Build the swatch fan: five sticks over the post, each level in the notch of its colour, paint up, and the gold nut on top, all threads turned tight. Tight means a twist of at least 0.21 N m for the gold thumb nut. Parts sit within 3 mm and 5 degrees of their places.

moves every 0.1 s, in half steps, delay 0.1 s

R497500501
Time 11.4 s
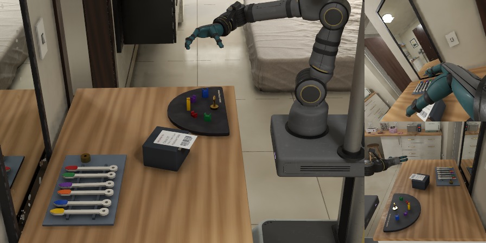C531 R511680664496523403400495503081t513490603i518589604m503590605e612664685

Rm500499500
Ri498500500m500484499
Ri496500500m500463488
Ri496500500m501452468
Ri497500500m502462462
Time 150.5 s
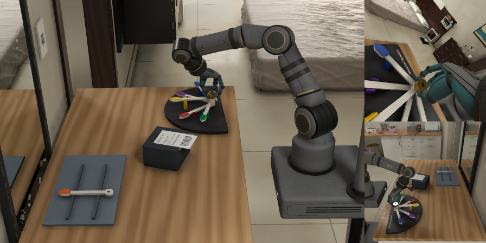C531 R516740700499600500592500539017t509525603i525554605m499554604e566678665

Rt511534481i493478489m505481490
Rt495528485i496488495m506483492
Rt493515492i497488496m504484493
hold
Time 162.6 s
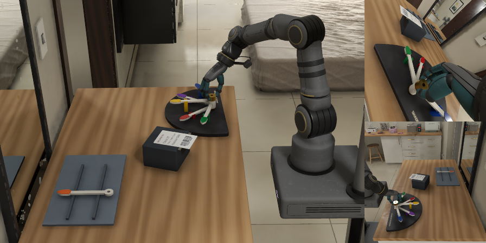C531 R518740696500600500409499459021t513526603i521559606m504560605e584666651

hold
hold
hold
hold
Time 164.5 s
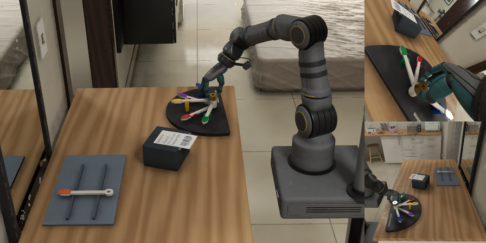C531 R518740696500600500404500473020t509522604i520554604m503555605e585665647

R497498501500520500500
R497500501500520500500
R497500501500516500500
R499500502500512500500t513539480
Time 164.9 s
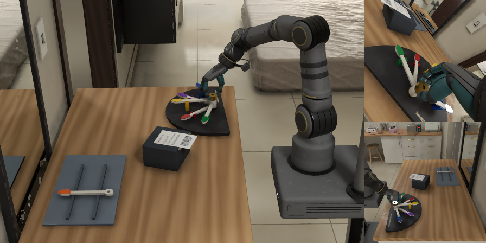C531 R518740696500600500401500485020t506522604i520553604m503556605e586664645

R499498502500510500500
R499498502500508500500t515540480m502480490
R498500499500498500500
hold
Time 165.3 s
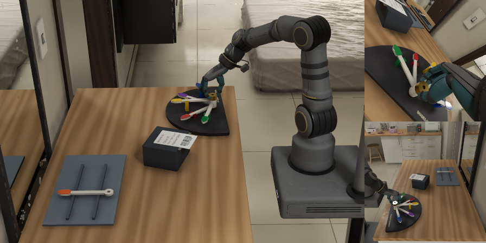C531 R518740696500600500401500489020t506522604i520553604m508556605e586664644

R501500498t515540479i497481492m495481491
hold
hold
Rt509524492i495489496m497488496
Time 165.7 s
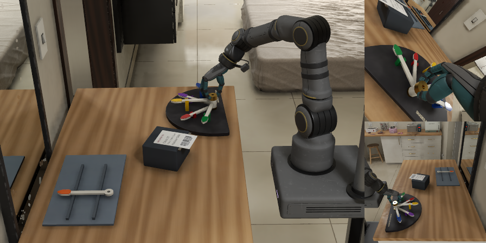C531 R518740696500600500401500486020t509522604i524552604m509557605e586664644

Rt499502500i497498500m501499500
Rt498499500i498501500m501501500
Rt499498500i499501500m501501500
Rt500498499i499502499m501502499
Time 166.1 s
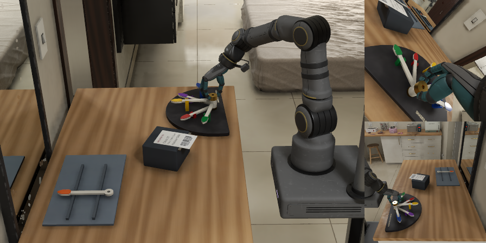C531 R518740696500600500401500486025t507519604i522554605m510559605e586664644

Ri499502500
Rt503492500i500509500m500508500
Rt504492500i500513500m498509500
Rt505495500i499511500m497506500
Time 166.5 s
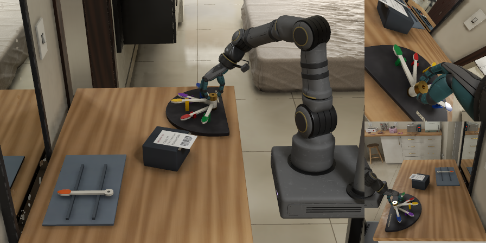C531 R518740696500600500401500486033t508516604i521559605m510563605e586664644

Rt503499500i499504500m496501500
hold
Rt501501501
hold
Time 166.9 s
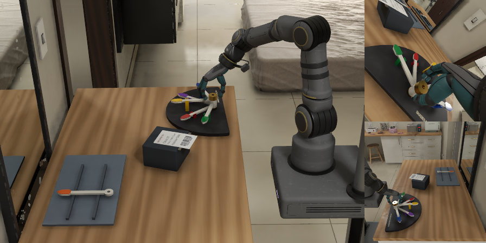C531 R518740696500600500401500486041t512513604i521566605m506566605e586664644

hold
R498478499t501495500i499505500m500505500
R498454499500502500500t501490500i499510500m500510500
R500424500505512506500
R500414500509524511500
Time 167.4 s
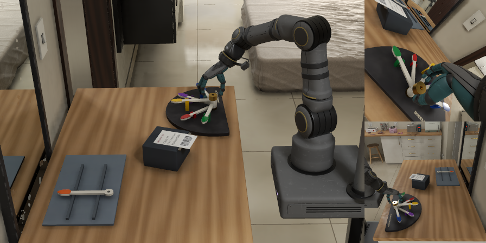C531 R518734696499600500401500488056t513506605i520574605m506574605e587664642

R503420499512538521500
R503436497515546526500
R503450497515552532500
R503454497514554534500
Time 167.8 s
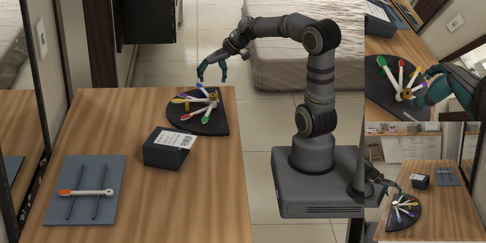C531 R518722696489599509401488510060t513503605i520576605m506576605e594663627

R503456499510554535500
R503456499507552536500
R501458498507548536500
R501460496506546535500e522522438
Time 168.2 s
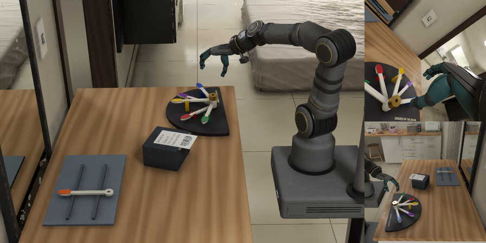C531 R518713696471593524417463542060t513503605i520576605m506576605e600666614

R501468498503538530500e513520452
R500476500501528523500e508514467
Re505508485
hold
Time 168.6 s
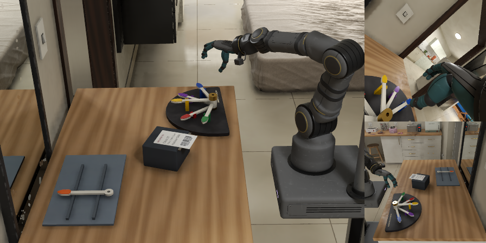C531 R518708696462587532433450556060t513503605i520576605m506576605e602669607

hold
R499500502500500500500
hold
hold
R498500499
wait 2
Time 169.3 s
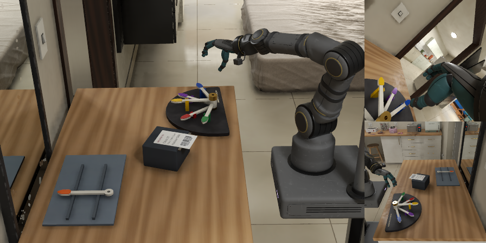C531 R518708696462587532434450556060t513503605i520576605m506576605e602669607

hold
hold
hold
hold
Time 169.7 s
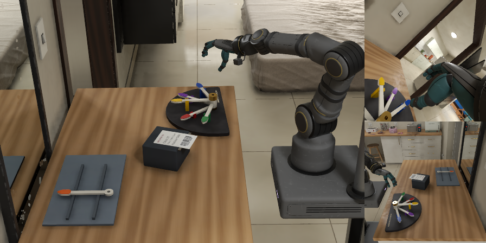C531 R518708696462587532434450556060t513503605i520576605m506576605e602669607

hold
hold
hold
hold
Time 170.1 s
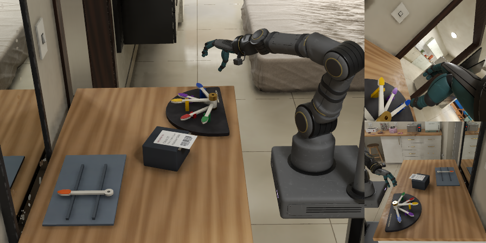C531 R518708696462587532434450556060t513503605i520576605m506576605e602669607

done
